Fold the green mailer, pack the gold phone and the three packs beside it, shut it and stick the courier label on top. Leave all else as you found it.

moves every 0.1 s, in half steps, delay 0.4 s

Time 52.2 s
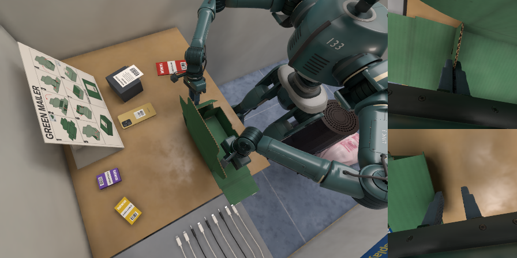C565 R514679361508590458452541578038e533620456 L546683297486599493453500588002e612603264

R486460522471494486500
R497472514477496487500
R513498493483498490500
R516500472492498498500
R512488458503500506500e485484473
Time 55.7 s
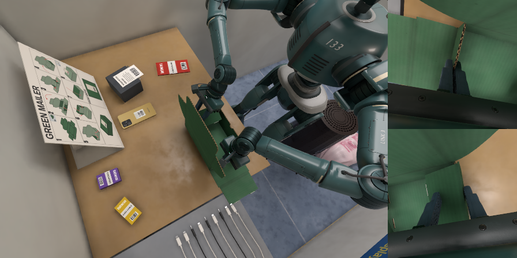C565 R517669344471592472451510586032e531603433 L545683298487599493453500589002e612603264

R603504516522502485500
R610510516523502488500
R607514514522502489500
R588532510519500490500 L501504498
R565552507516500493500
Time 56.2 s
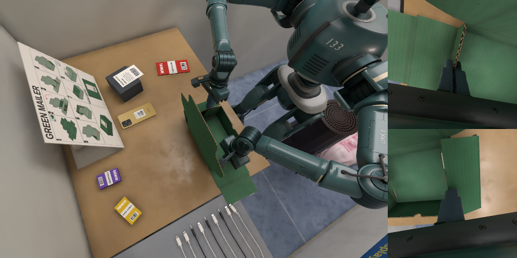C565 R533664351493599486451509587000e531600433 L545683298487599493454500589002e612603264

R531564501
R504562497
R481540489
R467518481
R463504480
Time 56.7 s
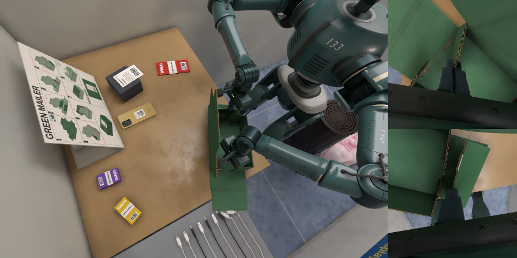C565 R553674353500600501452499588000e533603423 L545683298487599492454501589002e611603264

R468502484
R476502489
R486502492500500500500
hold
R501500503
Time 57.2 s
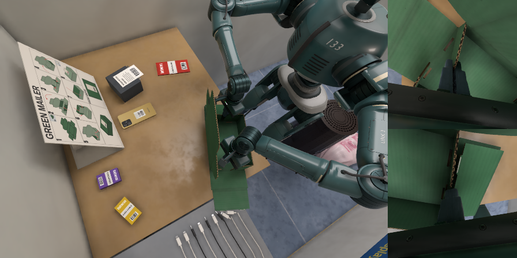C565 R546679349500600501452499588000e533607421 L545683298487599493453500589002e612603264

R512498523
R524496543498500499540
R512498552492500498540e485492563
R489498553482500495540e485496588
R471502569477500492540
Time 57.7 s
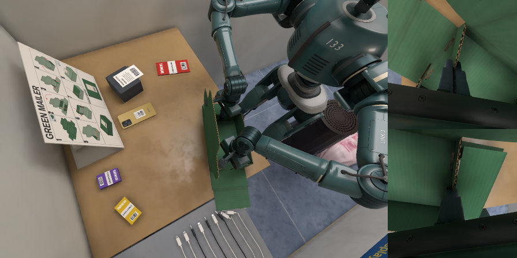C565 R546679350500600501452499588000e533607422 L545683298487599493454500589002e612603264

R464506581472498489540
R462494580466498490532
R462494577465498489500 L499504497502500501500
R450494557461498487500
R436496533457496487500
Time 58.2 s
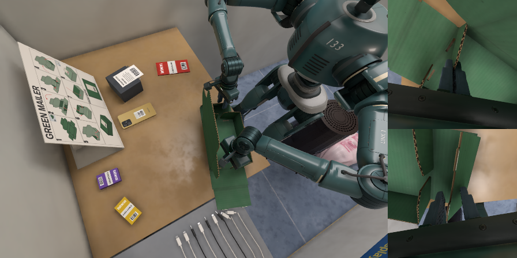C565 R543678366505598483452517586037e531607448 L545683298487599493454500589002e612603264

R422496500457496487500
R417498472461496487500 L500502500
R425500458465496489500
R437500460471496491500
R450498470476496494500
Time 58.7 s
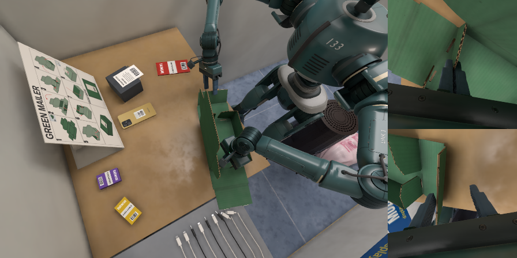C565 R528676379516585449453552572060e540615477 L545683298486599493454500589002e612603264

R463498477482498495500e494522474
R480500487e496506486
R494500494497500501500
hold
hold
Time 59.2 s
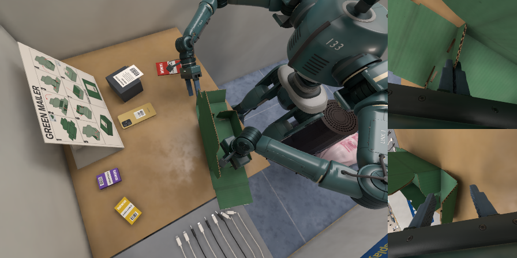C565 R512675370525568431457572554060e539625471 L545683298486599493454500589002e612603264

hold
hold
hold
R502498501
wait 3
R531504490498510499500 L500502500502500497500
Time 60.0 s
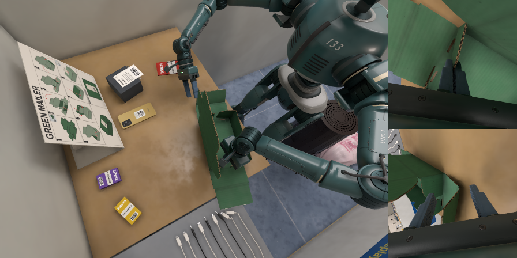C565 R512675369525567430456572554060e538625470 L545683298486599493454500589002e612603264

R563506482498522499500 L498500499
R578508479498526499500 L498500499503500495500
R573504479498526499500 L498500499503500495500
R571506480497524498500 L500500500501500494500
R565504482497522498500 L500500500
